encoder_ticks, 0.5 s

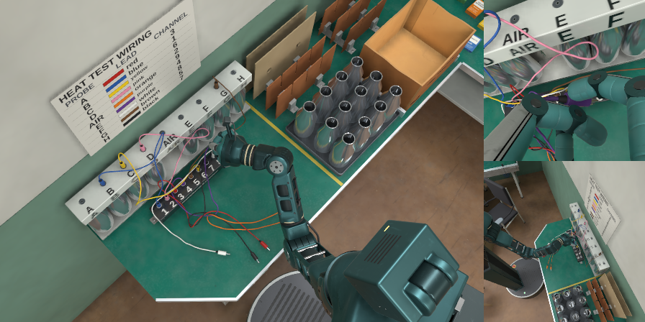R joints 39 22 112 59 -71 112, 586 -217 263, 74 -10 -66, -59 -57 -58, 22, tips 0 30 107, 11 6 137, -13 8 136. Torso joints 649. Base. Camera 204 224 1505, 21 -33 -92, -84 -54 1
2486,2297,3317,2721,1235,3321,22,0,30,107,11,6,137,-13,8,136,649,0,0,2048

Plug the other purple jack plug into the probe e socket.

2451,2307,3275,2703,1468,3448,7,0,29,106,1,1,129,-4,3,128,649,0,0,2048
